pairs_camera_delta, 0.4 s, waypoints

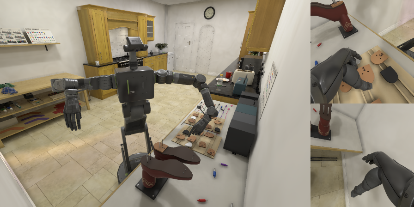R -437 106 818, 1 90 44, 34 41 -85, 96, tips 15 -12 123, 21 106 124, 4 106 125, -13 107 122, -28 104 102. L 297 231 1130, -24 73 64, 70 -32 64, 56, tips 15 2 124, 15 -95 125, 6 -43 74, -10 -40 66, -22 -39 60. Base. Camera 778, 0 -90 -44

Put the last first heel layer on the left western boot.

R: position x=+0 y=+0 z=+0 rotation rx=+0.1 ry=+0.0 rz=+0.0 | L: position x=+4 y=+46 z=+19 rotation rx=+0.7 ry=+1.3 rz=+0.1 grip=+1 thumb thumb_x=+0 thumb_y=+0 thumb_z=+0 index index_x=+0 index_y=+0 index_z=+0 middle middle_x=+0 middle_y=+0 middle_z=+0 ring ring_x=+0 ring_y=+0 ring_z=+0 little little_x=+1 little_y=+0 little_z=-1
